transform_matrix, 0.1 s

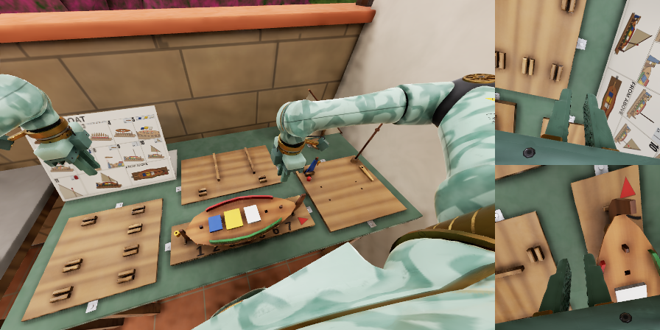R 386 -268 145, -1 0 -100, -98 19 1, 17. L 601 253 200, 0 0 -100, 99 -16 0, 16. Base. Head -24 49. Camera 135 -32 567, 60 -27 -75, -41 -91 0
right matrix: -0.185 -0.983 -0.007 0.386 -0.983 0.185 0.003 -0.268 -0.001 0.007 -1.000 0.145; gripper: 0.017
left matrix: 0.163 0.987 -0.001 0.601 0.987 -0.163 0.003 0.253 0.002 -0.001 -1.000 0.200; gripper: 0.016
base: 0.000 0.000 0.000
head: -0.421 0.850

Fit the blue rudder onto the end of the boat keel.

right matrix: -0.177 -0.984 0.001 0.399 -0.984 0.177 -0.001 -0.320 0.001 -0.001 -1.000 0.144
left matrix: 0.163 0.987 -0.001 0.601 0.987 -0.163 0.003 0.253 0.003 -0.002 -1.000 0.200
